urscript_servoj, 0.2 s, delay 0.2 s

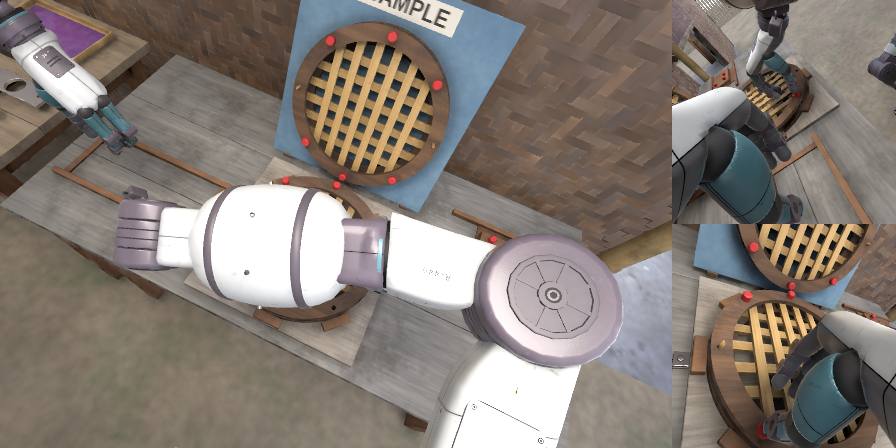R joints 144 8 -102 115 77 -102 137, 606 137 92, 1 0 -100, 84 -54 0, 30, tips 23 30 155, 34 81 155, 9 81 154. L joints 150 74 -103 91 134 -89 -75, 656 444 200, 1 -2 -100, 8 100 -2, 42, tips 21 -26 153, 29 -89 154, 6 -89 155. Torso joints 277. Base. Camera 386 -57 729, 48 7 -87, 37 -92 13
servoj([2.5212, 0.1364, -1.7822, 1.9989, 1.3488, -1.7729, 2.3900]) # right
rq_move(190) # right
set_thumb([0.023, 0.030, 0.155]) # right
set_index([0.034, 0.081, 0.155]) # right
set_middle([0.009, 0.081, 0.154]) # right
servoj([2.6194, 1.2835, -1.8045, 1.5962, 2.3367, -1.5490, -1.3029]) # left
rq_move(164) # left
set_thumb([0.021, -0.026, 0.153]) # left
set_index([0.029, -0.089, 0.154]) # left
set_middle([0.006, -0.089, 0.155]) # left
set_torso([0.277])
set_base([0.000, 0.000, 0.0000])

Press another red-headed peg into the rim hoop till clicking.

servoj([2.5563, 0.2689, -1.7817, 2.0284, 1.3343, -1.7579, 2.2819]) # right
rq_move(201) # right
set_thumb([0.021, 0.035, 0.154]) # right
servoj([2.6172, 1.2824, -1.8057, 1.5945, 2.3368, -1.5477, -1.3048]) # left
set_index([0.029, -0.088, 0.154]) # left
set_middle([0.006, -0.089, 0.154]) # left
set_torso([0.279])
set_base([0.000, 0.000, -0.0001])
